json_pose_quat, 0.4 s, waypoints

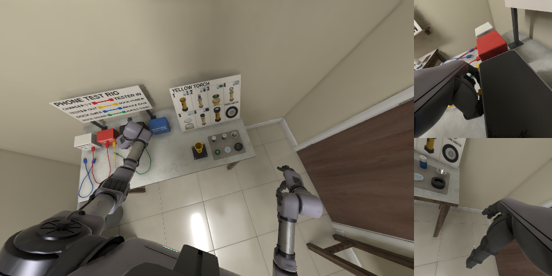R 383 -325 132, 0 0 -100, 100 0 0, 96, tips 15 -12 123, 26 105 124, 5 106 125, -16 106 122, -40 102 103. L 355 589 33, 13 12 -98, 68 -74 -1, 4, tips 15 -33 108, 22 -59 110, 5 -45 63, -12 -43 55, -28 -41 51. Base. Head 17 69. Camera 214 17 876, 35 11 -93, 30 -96 0
{"right": {"position": [0.383, -0.325, 0.132], "rotation": [0.001, -0.707, -0.707, 0.000], "gripper": 0.096, "thumb": [0.015, -0.012, 0.123], "index": [0.026, 0.105, 0.124], "middle": [0.005, 0.106, 0.125], "ring": [-0.016, 0.106, 0.122], "little": [-0.040, 0.102, 0.103]}, "left": {"position": [0.355, 0.589, 0.033], "rotation": [0.035, -0.928, -0.361, -0.082], "gripper": 0.004, "thumb": [0.015, -0.033, 0.108], "index": [0.022, -0.059, 0.110], "middle": [0.005, -0.045, 0.063], "ring": [-0.012, -0.043, 0.055], "little": [-0.028, -0.041, 0.051]}, "base": [0.000, 0.000, 0.000], "head": [0.300, 1.198]}

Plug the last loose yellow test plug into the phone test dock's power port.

{"left": {"position": [0.356, 0.589, 0.032], "rotation": [0.035, -0.928, -0.361, -0.081], "gripper": 0.009, "thumb": [0.014, -0.029, 0.108], "index": [0.022, -0.064, 0.110]}}
